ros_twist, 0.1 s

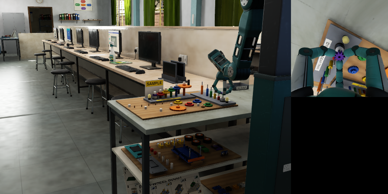R 427 -131 835, 0 0 -100, 3 100 0, 24, tips 0 -20 135, 18 10 135, -17 10 135. Base. Camera -960 968 1241, 89 -38 -24, -40 -92 0

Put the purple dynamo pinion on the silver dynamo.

twist: {linear: {x: -0.003, y: -0.002, z: -0.028}, angular: {x: 0.00, y: 0.00, z: 0.00}}
gripper: {position: 0.009}
thumb: {thumb_x: 0.000, thumb_y: 0.000, thumb_z: 0.000}
index: {index_x: 0.000, index_y: 0.000, index_z: 0.000}
middle: {middle_x: 0.000, middle_y: 0.000, middle_z: 0.000}
cmd_vel: {linear: {x: 0.000, y: 0.000}, angular: {z: 0.00}}
